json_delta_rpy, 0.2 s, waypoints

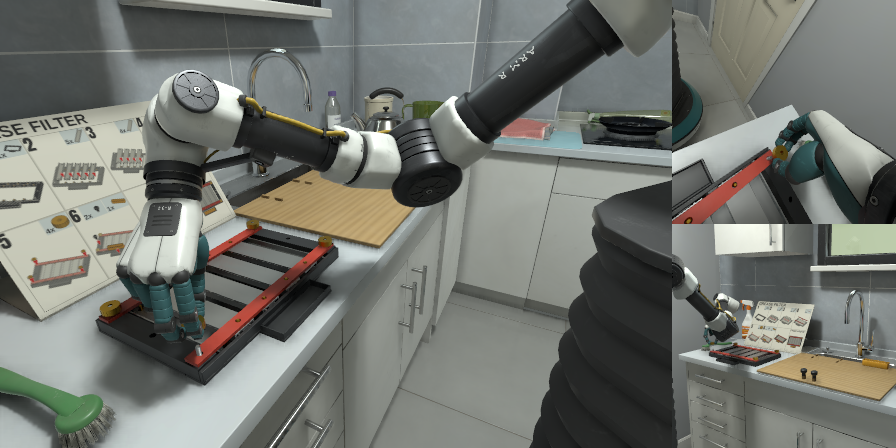R 476 -342 80, 0 0 -100, 38 93 0, 17, tips 15 32 124, 24 63 125, 6 63 125, -10 43 56, -22 42 51. Base. Camera 457 43 359, -35 -83 -43, -92 40 -2

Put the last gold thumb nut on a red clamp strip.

{"arm": {"position": {"x": 0.3, "y": -1.7, "z": -15.3}, "rotation": {"roll": 0.1, "pitch": -0.1, "yaw": 0.0}, "grip": 0.02, "thumb": {"thumb_x": 1.7, "thumb_y": 15.6, "thumb_z": -4.8}, "index": {"index_x": -1.9, "index_y": -8.5, "index_z": -2.6}, "middle": {"middle_x": -0.2, "middle_y": -7.1, "middle_z": -2.7}, "ring": {"ring_x": -0.2, "ring_y": -0.2, "ring_z": 0.0}, "little": {"little_x": 0.7, "little_y": -0.8, "little_z": 0.8}}, "base": {"forward": -0.1, "left": 0.0, "turn_left": 0.0}}
